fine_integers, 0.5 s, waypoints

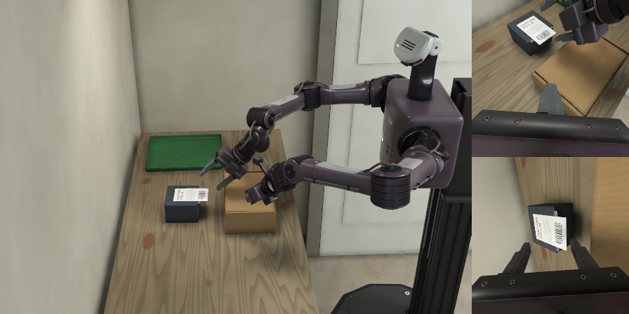R 699 5 136, 72 3 -69, -69 -3 -72, 68. L 570 141 155, 48 -52 -71, -74 -68 0, 0. Base. Camera 555 1724 1241, 3 -86 -51, -100 -3 -1
69948,470,13573,-17763,17105,-7288,6824,57025,14096,15525,24233,-10669,10086,0,0,0,0

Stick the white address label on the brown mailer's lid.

73259,492,9559,-17724,17073,-7350,6824,57009,14113,15486,24240,-10671,10076,25,-3,0,-3
